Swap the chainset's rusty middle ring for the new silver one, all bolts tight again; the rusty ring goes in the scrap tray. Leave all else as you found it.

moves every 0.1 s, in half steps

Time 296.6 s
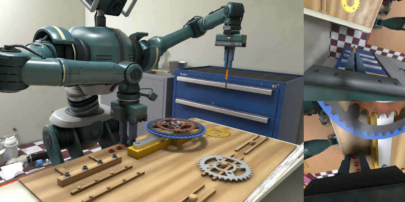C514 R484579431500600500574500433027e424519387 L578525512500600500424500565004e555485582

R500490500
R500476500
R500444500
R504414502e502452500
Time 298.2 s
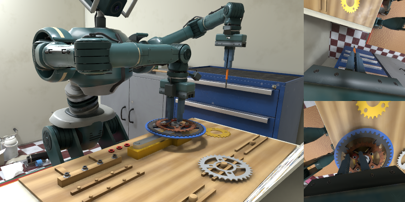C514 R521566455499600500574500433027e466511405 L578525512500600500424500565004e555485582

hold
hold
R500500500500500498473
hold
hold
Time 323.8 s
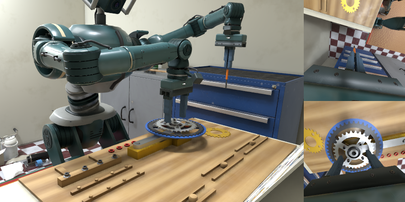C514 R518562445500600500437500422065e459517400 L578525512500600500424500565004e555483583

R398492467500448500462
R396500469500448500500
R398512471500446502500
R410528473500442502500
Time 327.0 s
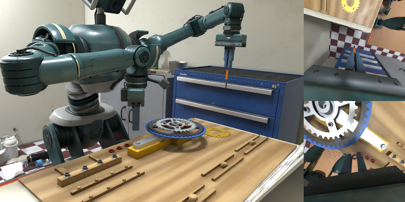C514 R490567436501600500505500400016e432520388 L578525512500600500424500565004e555483583

R536460522500466502500
R560472537500450500500
R576486545500446500500
R582496547498448500500
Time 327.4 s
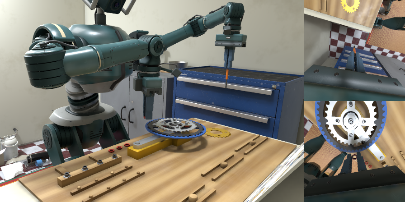C514 R501561443499600500535501406016e446517393 L578525512500600500424500565004e555483583

R582500549500448498500
R580506549500448498500
R578512547500446498500
R560514535500458498500
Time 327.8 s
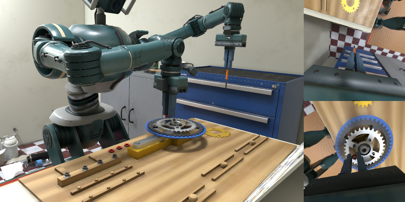C514 R517562453499600500567500426016e463517403 L578525512500600500424500565004e555483583

R530514516500478498500
R506512504
hold
hold
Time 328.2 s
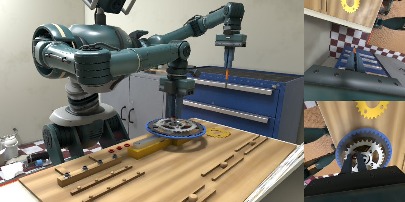C514 R521564455500600500575500433016e466518405 L578525512500600500424500565004e555483583

hold
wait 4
R504502502
R506504504
R504506502
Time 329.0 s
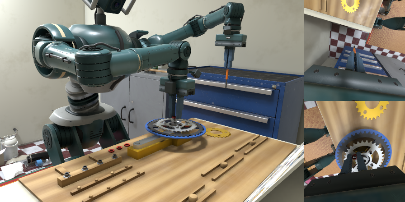C514 R521564455500600500574500433016e466518405 L578525512500600500424500565004e555483583

R500506500
R498504498
R496502498
R496502496
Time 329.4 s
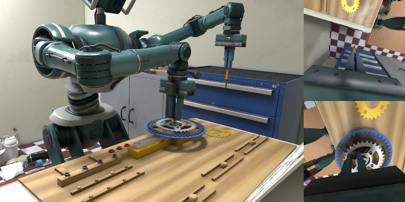C514 R521565455500600500574500433016e466518405 L578525512500600500424500565004e555483583

hold
hold
R502500502
hold
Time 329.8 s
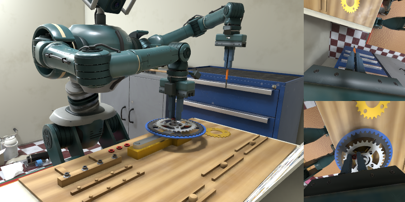C514 R521565455500600500574500433016e466519405 L578525512500600500424500565004e555483583

hold
hold
R500502500
R500506500
R500508500
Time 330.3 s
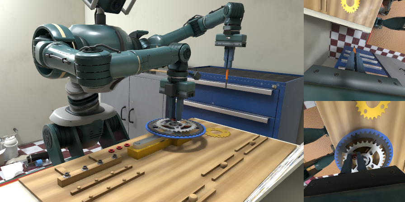C514 R521566455500600500574500433016e466519405 L578525512500600500424500565004e555483583

hold
hold
hold
R500500500500500500511
hold
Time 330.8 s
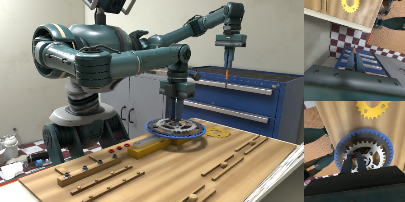C514 R521566455500600500574500433020e466519405 L578525512500600500424500565004e555483583

hold
hold
R500490500
R500474500
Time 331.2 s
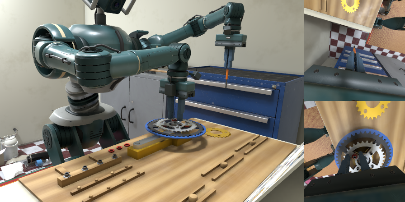C514 R521565455500600500574500433027e466519405 L578525512500600500424500565004e555483583

R480470488
R444482463
R417494445
R409498441
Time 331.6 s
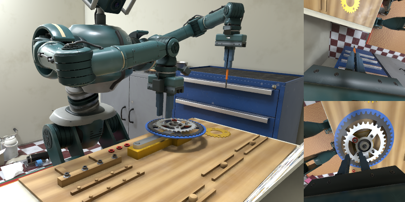C514 R509561447501600500574499433027e457517398 L578525512500600500424500565004e555483583

R409498441
R407500441e392496455
R409508441
R417522445
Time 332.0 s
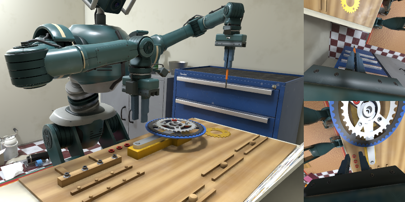C514 R492562436501600500574499433027e435517389 L578525512500600500424500565004e555483583

R438548459
R468582480
R490582494
R498554498
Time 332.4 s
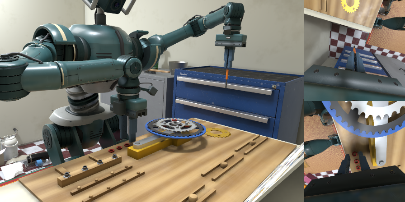C514 R484577431500600500574500433027e423524387 L578525512500600500424500565004e555483583

R500522498
R502506500500502500500
hold
hold
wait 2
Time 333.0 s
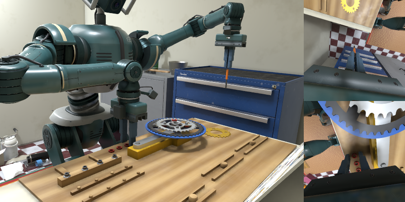C514 R484578431500600500574500432027e423525388 L578525512500600500424500565004e555483583

R500506500
R500510500
hold
hold
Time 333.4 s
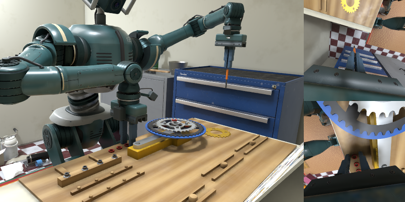C514 R484579431500600500574500433027e423526388 L578525512500600500424500565004e555483583

hold
R500500500500500500473
hold
hold
hold
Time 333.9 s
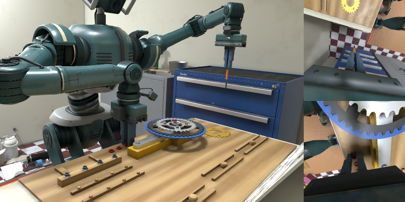C514 R484579431500600500574500433016e423526388 L578525512500600500424500565004e555483583

R500496500
R500486500
R500460500
R500428502
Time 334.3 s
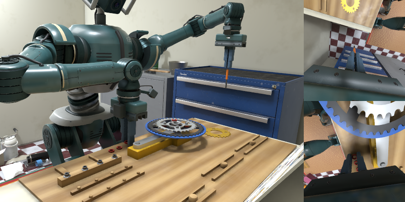C514 R484576431500600500574500433016e423524388 L578525512500600500424500565004e555483583

R514416506
R538426514
R566452523
R584478529e594482523
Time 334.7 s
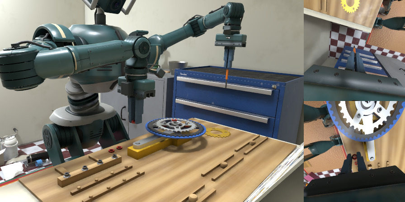C514 R492561433500600500574500432016e433518388 L578525512500600500424500565004e555483583

R594496531e592488527
R598500531
R596502531
R598500533
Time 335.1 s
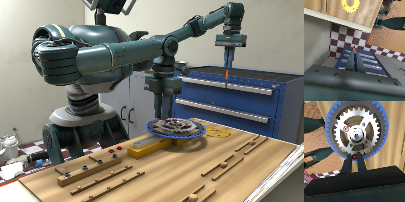C514 R511560440499600500574501432016e452516396 L578525512500600500424500565004e555484583

R596506531
R590512529
R568516523
R534514510
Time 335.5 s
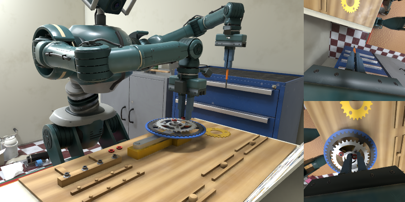C514 R529562446499600500574501432016e467516406 L578525512500600500424500565004e555484583

R508512502
hold
R500502498
hold
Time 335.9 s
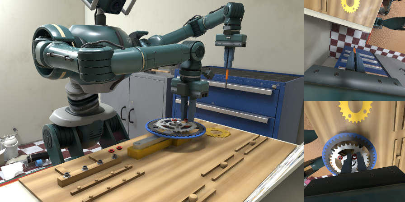C514 R530564447500600500574500433016e467516406 L578525512500600500424500565004e555484583

hold
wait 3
R502502502
R504506504
R502508502
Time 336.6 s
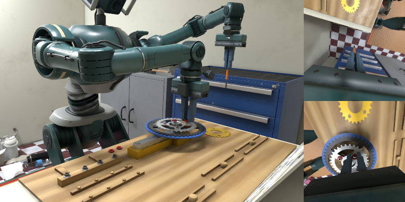C514 R531564447500600500574500433016e468517407 L578525512500600500424500565004e555484583

R498508498
hold
R498502498
R498500498
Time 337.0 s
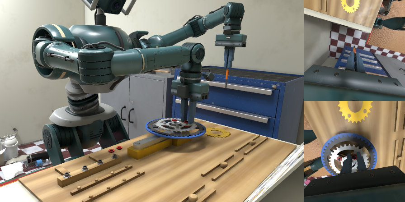C514 R530565447500600500574500432016e467517406 L578525512500600500424500565004e555484583

R498500498
hold
R500500500
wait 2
R500502502
R500508502
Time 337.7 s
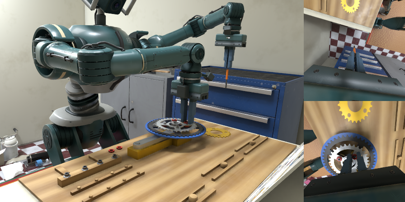C514 R530565447500600500574500432016e467517406 L578525512500600500424500565004e555484583

R500508500
R500504500
hold
hold
R500500500500500500511
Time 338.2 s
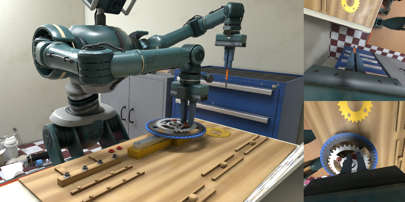C514 R530566447500600500574500432016e467518406 L578525512500600500424500565004e555484583

hold
hold
hold
R500490500
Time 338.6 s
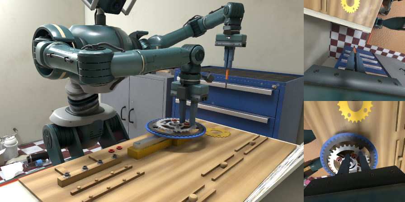C514 R530566447500600500574500432027e467518406 L578525512500600500424500565004e555484583

R500474500
R478470492
R438482473
R408494459
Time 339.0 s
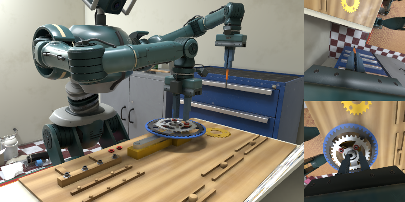C514 R522561443500600500574500432027e463516402 L578525512500600500424500565004e555484583

R398500457
R396500457
R396500457
R396498457
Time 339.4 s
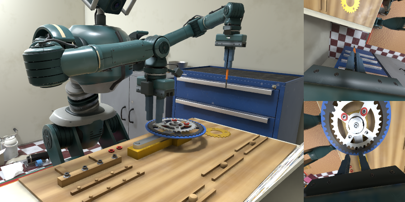C514 R501561434501600500574499432027e443517391 L578525512500600500424500565004e555484583

R398498457
R400508457
R406522459
R428548469
